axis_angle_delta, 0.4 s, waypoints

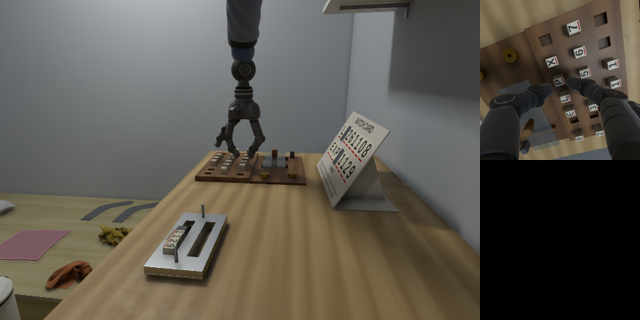R 679 -673 870, 0 0 -100, 34 94 0, 71, tips 0 -24 177, 15 21 178, -15 118 160. Base. Camera -299 -848 1122, 94 18 -27, 19 -98 -1

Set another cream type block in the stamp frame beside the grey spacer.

position: -0.3 -0.2 -2.3; rotation: 0.12 0.05 0.99 0.5; gripper: 7.1; thumb: 0.0 0.0 -0.1; index: 0.0 0.0 0.0; middle: 0.0 0.0 0.0
base: 0.0 0.0 0.0
